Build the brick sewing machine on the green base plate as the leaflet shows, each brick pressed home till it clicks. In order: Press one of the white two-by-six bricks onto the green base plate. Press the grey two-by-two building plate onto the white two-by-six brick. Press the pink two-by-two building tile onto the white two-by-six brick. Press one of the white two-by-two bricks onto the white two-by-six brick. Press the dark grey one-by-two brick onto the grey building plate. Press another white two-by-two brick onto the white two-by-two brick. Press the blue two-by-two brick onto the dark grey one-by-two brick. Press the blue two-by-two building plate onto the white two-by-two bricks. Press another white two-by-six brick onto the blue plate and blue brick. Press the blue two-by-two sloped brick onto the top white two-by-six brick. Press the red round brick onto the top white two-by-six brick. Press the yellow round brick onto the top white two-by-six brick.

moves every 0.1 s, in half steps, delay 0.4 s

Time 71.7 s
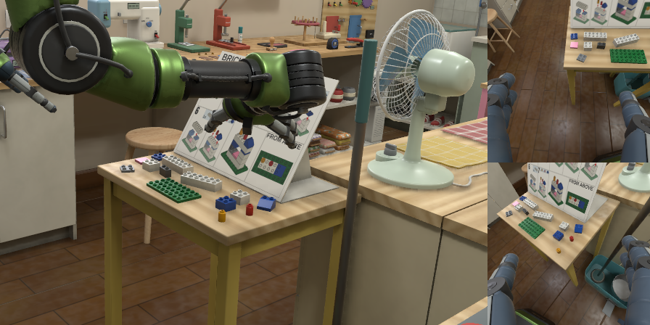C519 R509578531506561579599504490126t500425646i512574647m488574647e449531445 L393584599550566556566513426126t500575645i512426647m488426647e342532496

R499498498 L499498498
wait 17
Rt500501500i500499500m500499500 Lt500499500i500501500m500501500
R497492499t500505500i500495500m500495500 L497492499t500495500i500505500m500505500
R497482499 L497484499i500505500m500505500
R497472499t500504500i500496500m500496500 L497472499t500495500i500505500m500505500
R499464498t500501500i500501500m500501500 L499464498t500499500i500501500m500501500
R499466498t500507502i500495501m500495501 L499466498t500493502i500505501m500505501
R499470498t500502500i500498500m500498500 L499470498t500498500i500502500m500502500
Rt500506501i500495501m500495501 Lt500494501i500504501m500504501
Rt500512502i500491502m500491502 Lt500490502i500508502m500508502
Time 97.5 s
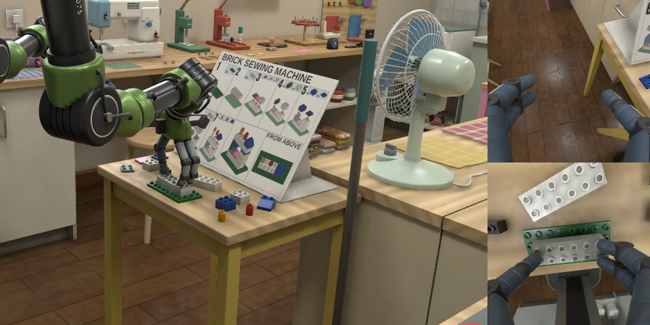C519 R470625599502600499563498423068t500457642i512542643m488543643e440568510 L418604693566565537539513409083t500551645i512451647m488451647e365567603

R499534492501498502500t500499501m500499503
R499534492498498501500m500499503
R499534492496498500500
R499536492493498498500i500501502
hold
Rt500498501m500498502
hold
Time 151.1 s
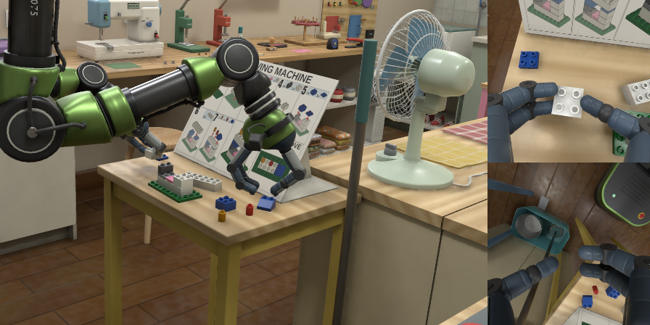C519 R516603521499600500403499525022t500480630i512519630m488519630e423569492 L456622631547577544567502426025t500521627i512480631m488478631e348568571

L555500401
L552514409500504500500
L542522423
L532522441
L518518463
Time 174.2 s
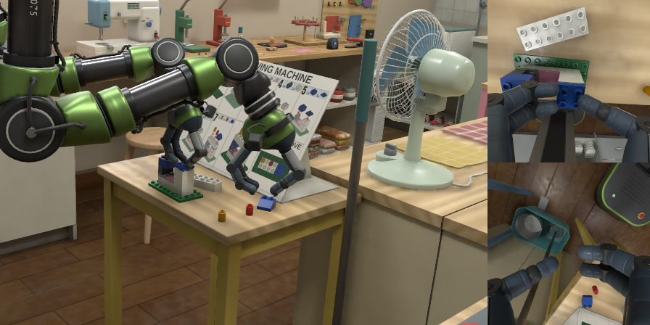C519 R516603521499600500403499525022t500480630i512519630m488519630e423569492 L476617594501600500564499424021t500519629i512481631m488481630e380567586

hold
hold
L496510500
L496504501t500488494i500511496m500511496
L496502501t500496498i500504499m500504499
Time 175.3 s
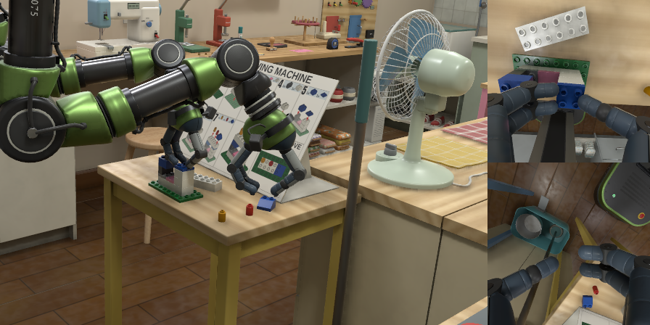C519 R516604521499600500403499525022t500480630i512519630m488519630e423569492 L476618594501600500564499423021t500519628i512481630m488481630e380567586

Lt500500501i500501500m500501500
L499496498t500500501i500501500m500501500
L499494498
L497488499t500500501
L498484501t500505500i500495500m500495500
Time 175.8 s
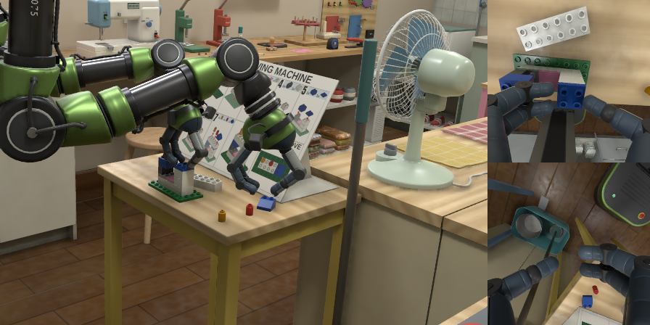C519 R516603521499600500403499524022t500480630i512519630m488519630e423569492 L476618594501600500564499423032t500525628i512475631m488476630e380567586

L500480504500496500500t500513507i500487507m500487507
L503476509500494500500t500517515i500483515m500483515
L505474513500492500500t500521514i500478514m500478514
L508472516500492500500t500525509i500473509m500473509
L509472518501490502500
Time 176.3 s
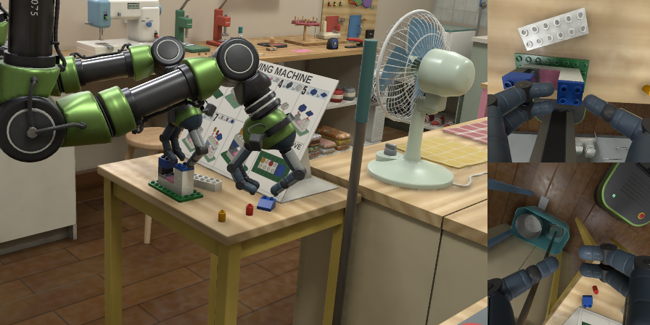C519 R516603521499600500403499524022t500480630i512519630m488519630e423569492 L476616594501600500564499423035t500527629i512474631m488474631e380567586

L510472522501488502500t500514501m500486501
L511476524500484500500m500495500
L512480527500484500500
L512484527500482500500
L513488529500484500500
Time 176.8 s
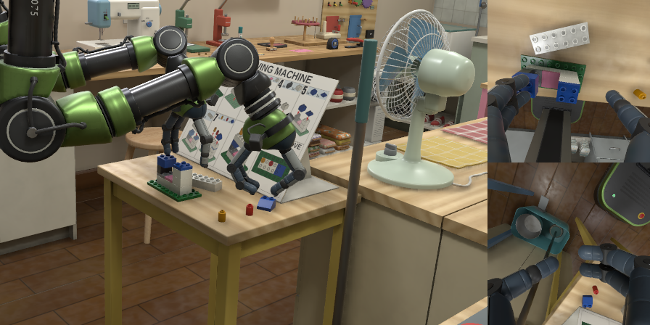C519 R516603521499600500403499524022t500480630i512519630m488519630e423569492 L477611597500600500569500428101t500559645i512441647m488441647e382567587

L512496527500482500500
L512504527502484499500
L512514527503484501500
L512520526503484501500
L510526522500486500500
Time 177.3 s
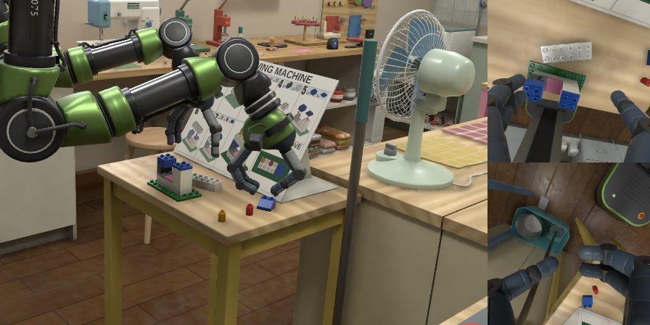C519 R516603521499600500403499524022t500480630i512519630m488519630e423569492 L481607603500600500577500437108t500563645i512439647m488438647e385566588

L506532517500490500500
L506536515500492500500
L505538513502492499500
L503538509
L500536504
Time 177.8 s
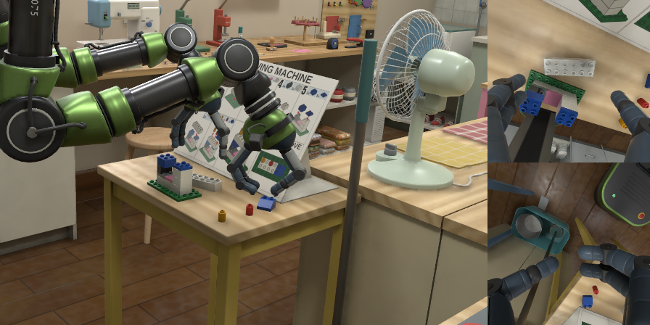C519 R516603521499600500403499524022t500480630i512519630m488519630e423569492 L484611608499600500584501446108t500563645i512439647m488438647e388565590

L498532501
L497528499
L497522499
L497514499
hold
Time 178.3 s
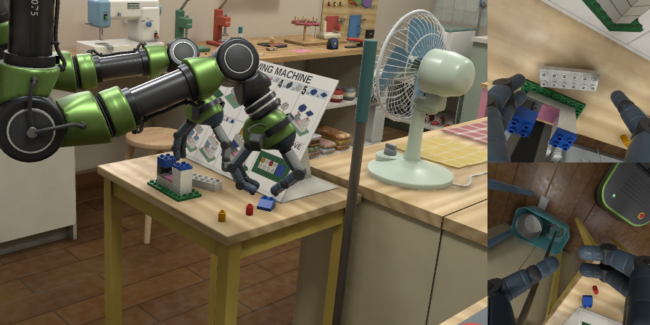C519 R516603521499600500403499524022t500480630i512519630m488519630e423569492 L485619611499600501586501450108t500563645i512439647m488438647e388565590

L498502501
hold
hold
hold
L500506500
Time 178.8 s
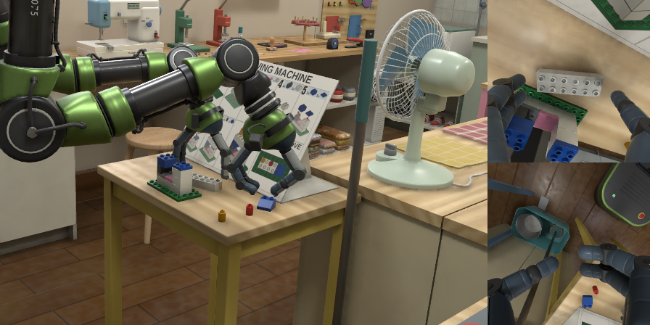C519 R516603521499600500403499525022t500480630i512519630m488519630e423569492 L485623611499600501586501450108t500563645i512439647m488438647e388565590

L500512500
L500522500
L499526498t500495500i500504500m500504500
L497524499t500494500i500505500m500505500
L497516499t500494500i500505500
L498508501t500494500i500505500m500505500
Lt500494500i500505500m500505500
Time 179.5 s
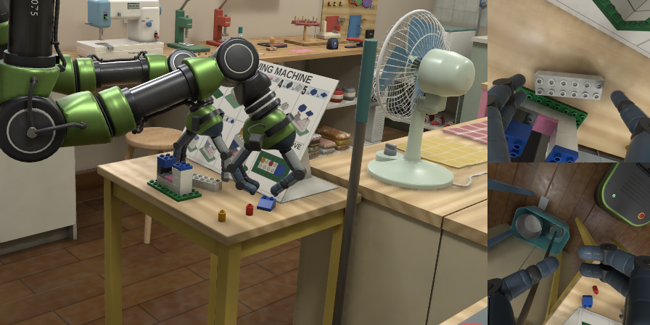C519 R516603521499600500403499524022t500480630i512519630m488519630e423569492 L485625611499600501586501450108t500563645i512439647m488438647e389565590

Lt500494500i500505500m500505500
Lt500499500i500500501m500501500
Lt500488501i500508501m500508501
Lt500477500i500517501m500517501
L497498499t500468497i500525499m500524500
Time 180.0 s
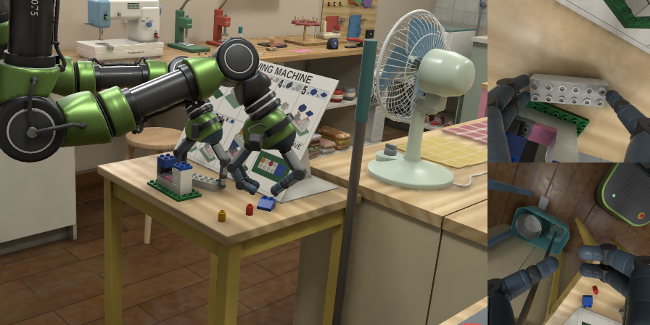C519 R516603521499600500403499524022t500480630i512519630m488519630e423569492 L485629611499600501586501450093t500555645i512445646m488445647e389565591

L497496499i500525499m500524500
L497492499i500526499m500525499
L497486499m500526499
L497478499
L498468501
L498460501
L500452500
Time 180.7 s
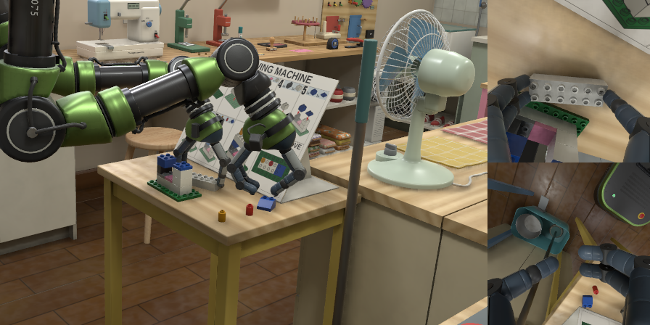C519 R516603521499600500403499524022t500480630i512519630m488519630e423569492 L485629611499600501586501450089t500552645i512445647m488445647e389565590

L497448499
L499444498
L497444499
L497446499
L489452493500506500500
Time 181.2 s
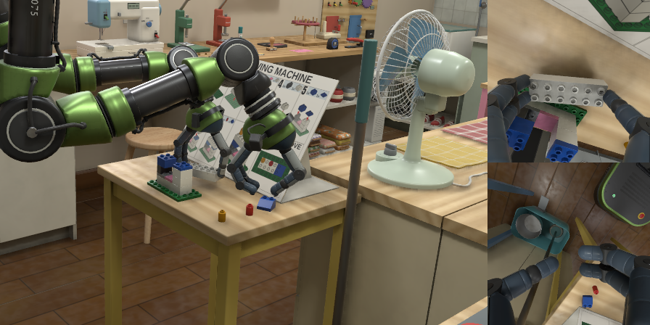C519 R516603521499600500403499525022t500480630i512519630m488519630e423569492 L485623611499600501586501450089t500552645i512445647m488445647e388565590

L478458487500514500500
L463468475498524501500
L452478467499532503500
L446494462501538502500
L446506462501538502500
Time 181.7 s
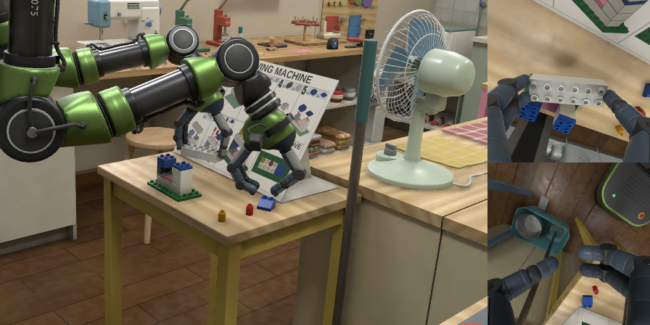C519 R516603521499600500403499524022t500480630i512519630m488519630e423569492 L485610610499600501586501449089t500552645i512445647m488445647e389565590

L452514467500534500500
L461514474498526501500
L477510483498516501500
hold
hold
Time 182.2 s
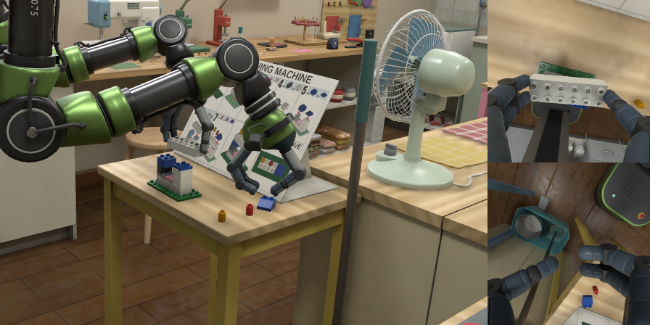C519 R516603521499600500403499524022t500480630i512519630m488519630e423569492 L475607604499600501572502431089t500552645i512445647m488445647e382567588

hold
hold
L497500499
L497500499500502500500
L497502497
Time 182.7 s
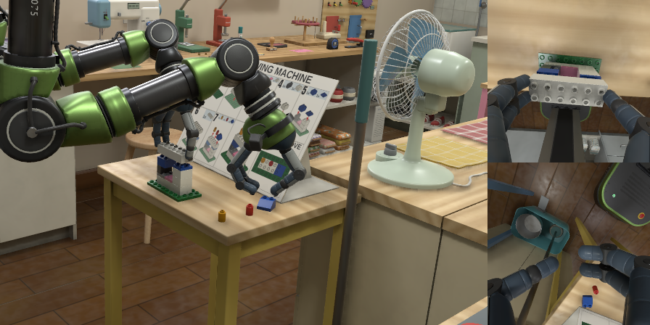C519 R516603521499600500403499524022t500480630i512519630m488519630e423569492 L470609601499600501563501423089t500552645i512445647m488445647e379568587

L497504499
L497504499
L498506501
hold
L497506499
L497506499
L497508499
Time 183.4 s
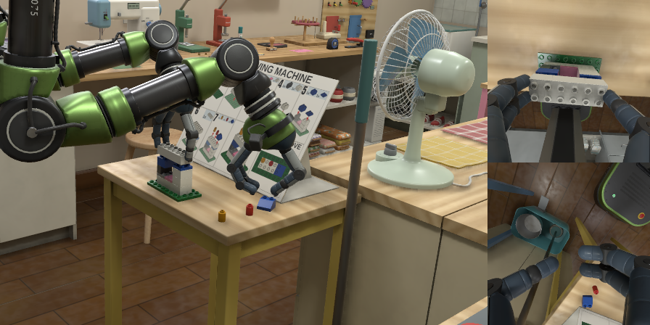C519 R516603521499600500403499524022t500480630i512519630m488519630e423569492 L470610600499600501563501422089t500552645i512445647m488445647e379568587

L497510499
L497512499
L497516499
L496518500500500500500
L496520500
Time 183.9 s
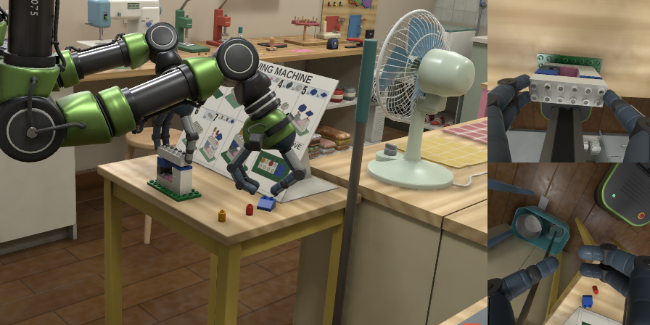C519 R516603521499600500403499524022t500480630i512519630m488519630e423569492 L470611601499600501563501422089t500552645i512445647m488445647e379568587

L495524498t500470497i500525499m500525500
L495526498
L495524498
L494524500
hold
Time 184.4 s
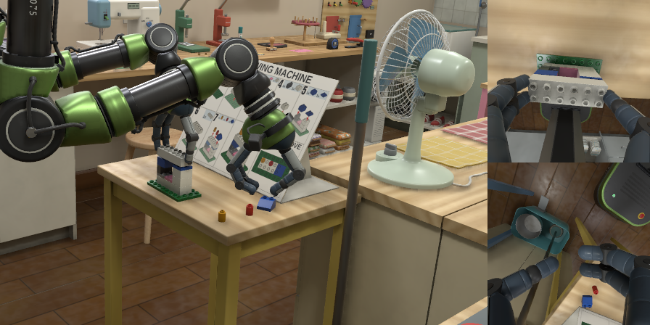C519 R516603521499600500403499524022t500480630i512519630m488519630e423569492 L470611600499600501563501422089t500551645i512445647m488445646e379568587

hold
L496514500
L496506500t500478499i500520501m500519501
L496502501t500493500i500507501m500507501
L496500501t500501500i500499500m500499500
Lt500502500i500498500m500498500
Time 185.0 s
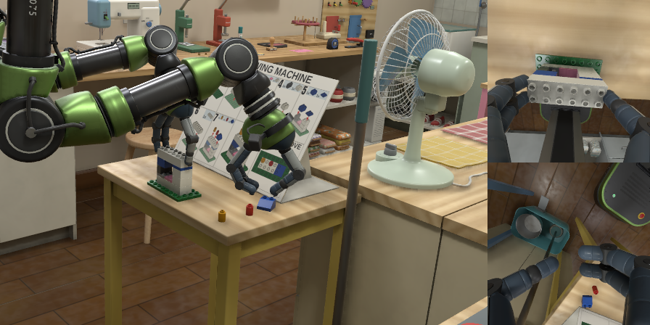C519 R516603521499600500403499525022t500480630i512519630m488519630e423569492 L470612600500600501563501422089t500551645i512444646m488444646e378568586

L497500499t500502500i500496500m500496500
Lt500503500i500496500m500496500
Lt500510500i500494500m500494500
Lt500508501i500498500m500498500
Lt500505501i500501500m500501500
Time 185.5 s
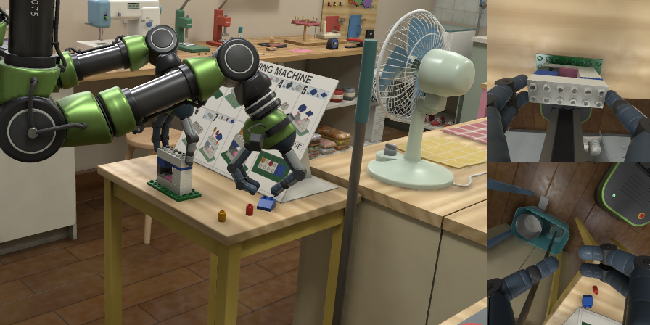C519 R516603521499600500403499524022t500480630i512519630m488519630e423569492 L470612601499600501563501422094t500554644i512443646m488443646e378568587

Lm500502500
L498498501t500499500
L498492501t500499500
L497484499
L497472499
L497462499
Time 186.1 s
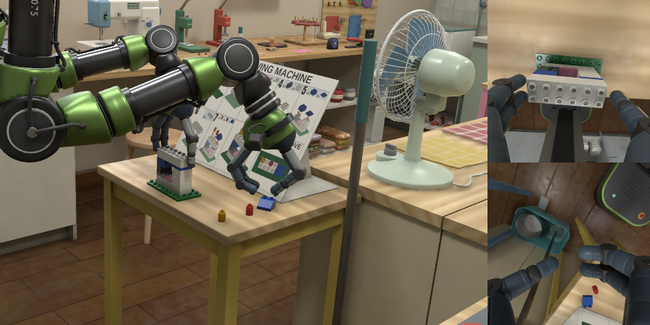C519 R516603521499600500403499525022t500480630i512519630m488519630e423569492 L470612600499600501563501422105t500562645i512440646m488440646e378568586

L500456500
L500456500t500495500i500506500m500505500
L504464499499500492500t500488500i500514500m500513500
L509472497496502484500t500488500m500513500
L517484494495504474500t500488499i500513497m500513499
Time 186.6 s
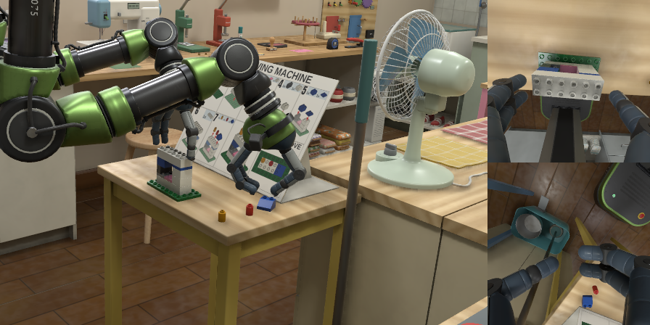C519 R516603521499600500403499525022t500480630i512519630m488519630e423569492 L470607600499600501563501422104t500561645i512440646m488440646e379568587

L524492491492504467500t500488493i500513490m500513492
L530498489491502459500t500487489i500515485m500513488
L533500490490502455500t500487486i500512488m500512486
L533500490492500454500t500490490i500504493m500504493
L534502488492498454500t500496494i500503498m500503495
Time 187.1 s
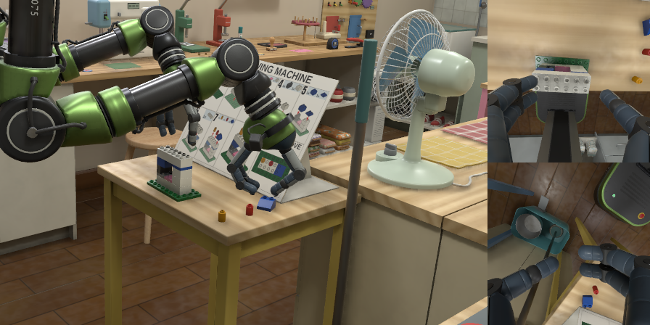C519 R516603521499600500403499524022t500480630i512519630m488519630e423569492 L473601600509600499561493421075t500547645i512456645m488454646e378568587

L536502487492494454500t500499499i500501499m500499500
L536502487492490454500t500498499i500505499m500504498
L536502489492488454500i500501500m500502499
L536502487494484455500t500496498i500502499
L536502487495480457500t500499500i500499501m500501500
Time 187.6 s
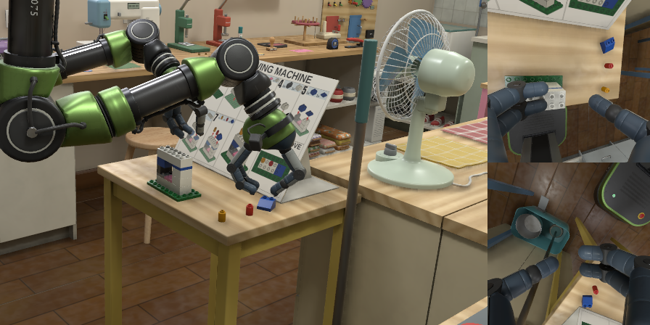C519 R516603521499600500403499525022t500480630i512519630m488519630e423569492 L481601597540591492555469422046t500532630i512470631m488468632e370569584

L536502487497476458500i500499500
L535502485498472460500
L535502485501468463500t500501500
L537502484505464468500
L537502484508460476500
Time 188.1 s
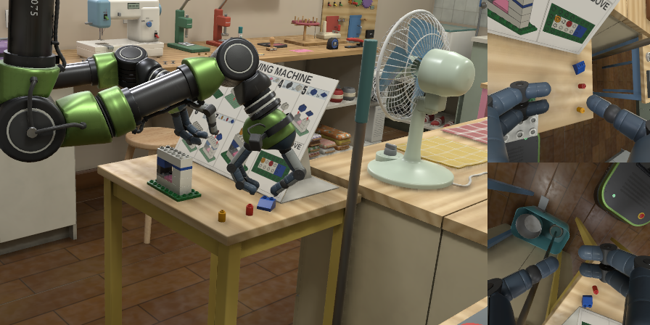C519 R516603521499600500403499525022t500480630i512519630m488519630e423569492 L490601594568573493549447431041t500529629i512472630m488470631e363569581

L539506485512456485500
L537510484513456495500
L529514487512464504500
L520514491509476507500
L513506495507484506500
